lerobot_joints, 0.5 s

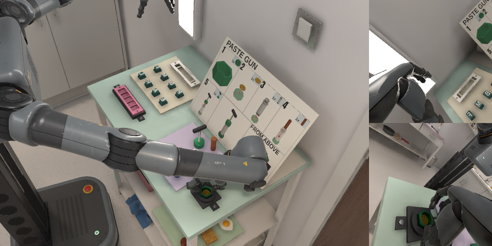R joints 74 55 -106 34 -49 108 7, 538 -389 29, -5 7 -100, -94 35 7, 21, tips 17 20 108, 26 72 109, 6 44 74, -13 40 66. L joints 46 62 -21 123 57 -97 51, 571 219 268, 0 0 -100, -100 0 0, 96, tips 17 13 122, 29 -106 123, 6 -107 125, -18 -107 121. Torso joints 610. Base. Camera 287 -934 1038, 21 61 -76, 95 -32 0
{"right_j1.pos": 74.3, "right_j2.pos": 54.7, "right_j3.pos": -106.2, "right_j4.pos": 33.9, "right_j5.pos": -48.9, "right_j6.pos": 108.3, "right_j7.pos": 6.8, "right_grip.pos": 22, "right_thumb_x.pos": 17.0, "right_thumb_y.pos": 20.4, "right_thumb_z.pos": 107.7, "right_index_x.pos": 26.3, "right_index_y.pos": 72.4, "right_index_z.pos": 109.2, "right_middle_x.pos": 5.6, "right_middle_y.pos": 43.9, "right_middle_z.pos": 74.4, "right_ring_x.pos": -13.1, "right_ring_y.pos": 40.2, "right_ring_z.pos": 66.0, "left_j1.pos": 45.6, "left_j2.pos": 61.8, "left_j3.pos": -21.3, "left_j4.pos": 122.8, "left_j5.pos": 57.0, "left_j6.pos": -97.0, "left_j7.pos": 51.1, "left_grip.pos": 100, "left_thumb_x.pos": 16.9, "left_thumb_y.pos": 12.7, "left_thumb_z.pos": 122.0, "left_index_x.pos": 29.1, "left_index_y.pos": -106.0, "left_index_z.pos": 123.5, "left_middle_x.pos": 5.6, "left_middle_y.pos": -106.9, "left_middle_z.pos": 124.6, "left_ring_x.pos": -18.0, "left_ring_y.pos": -107.0, "left_ring_z.pos": 121.0, "t1.pos": 610.3, "forward.pos": 0.0, "left.pos": 0.0, "turn_left.pos": 0.0}

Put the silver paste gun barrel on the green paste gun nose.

{"right_j1.pos": 83.2, "right_j2.pos": 57.3, "right_j3.pos": -110.6, "right_j4.pos": 46.6, "right_j5.pos": -63.1, "right_j6.pos": 107.2, "right_j7.pos": -12.1, "right_grip.pos": 22, "right_thumb_x.pos": 17.1, "right_thumb_y.pos": 20.3, "right_thumb_z.pos": 107.7, "right_index_x.pos": 26.6, "right_index_y.pos": 72.5, "right_index_z.pos": 109.2, "right_middle_x.pos": 5.6, "right_middle_y.pos": 43.9, "right_middle_z.pos": 74.2, "right_ring_x.pos": -13.3, "right_ring_y.pos": 40.1, "right_ring_z.pos": 65.8, "left_j1.pos": 45.7, "left_j2.pos": 61.9, "left_j3.pos": -21.2, "left_j4.pos": 122.8, "left_j5.pos": 57.1, "left_j6.pos": -97.1, "left_j7.pos": 51.1, "left_grip.pos": 100, "left_thumb_x.pos": 16.9, "left_thumb_y.pos": 12.7, "left_thumb_z.pos": 122.0, "left_index_x.pos": 29.1, "left_index_y.pos": -106.0, "left_index_z.pos": 123.5, "left_middle_x.pos": 5.6, "left_middle_y.pos": -106.9, "left_middle_z.pos": 124.6, "left_ring_x.pos": -18.0, "left_ring_y.pos": -107.0, "left_ring_z.pos": 121.0, "t1.pos": 609.5, "forward.pos": 0.0, "left.pos": 0.0, "turn_left.pos": 0.0}
